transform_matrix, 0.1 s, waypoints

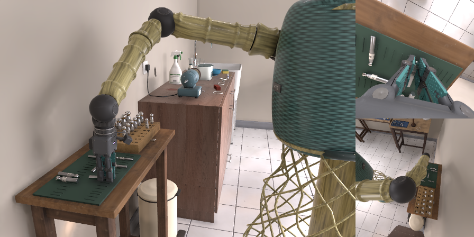R 787 62 33, 4 -1 -100, 22 97 0, 12. Camera 631 941 510, -9 -95 -31, -100 9 0
matrix: -0.974 0.223 0.042 0.787 0.223 0.975 -0.006 0.062 -0.042 0.004 -0.999 0.033; gripper: 0.012

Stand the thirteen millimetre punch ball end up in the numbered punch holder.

matrix: -0.972 0.233 0.038 0.786 0.232 0.973 -0.014 0.058 -0.040 -0.005 -0.999 0.049; gripper: 0.000
